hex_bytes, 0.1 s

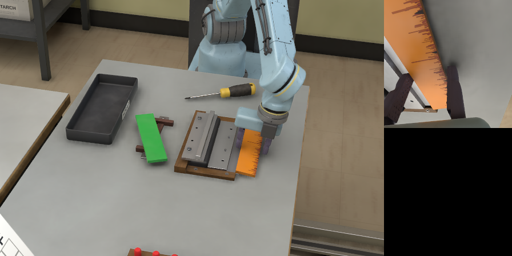R 189 887 1193, -12 99 2, 97 12 -19, 51. Camera 903, 1 57 82, 100 -3 0

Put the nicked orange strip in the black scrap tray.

8007FF800800800800492
